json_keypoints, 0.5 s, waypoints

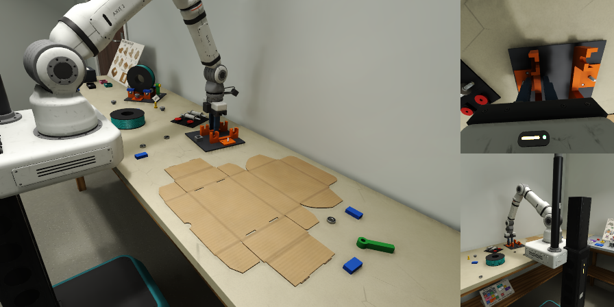R 580 47 847, 0 0 -100, -10 -99 0, 24. Base. Camera -55 -822 1294, 57 68 -46, 78 -62 5
{"arm": {"points": [580.7, 47.3, 966.6, 582.7, 69.2, 846.7, 578.3, 25.6, 846.6]}, "base": [0.0, 0.0, 0.000]}

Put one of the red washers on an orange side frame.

{"arm": {"points": [578.7, 55.8, 1010.3, 582.1, 86.8, 890.3, 575.3, 25.3, 890.2]}}
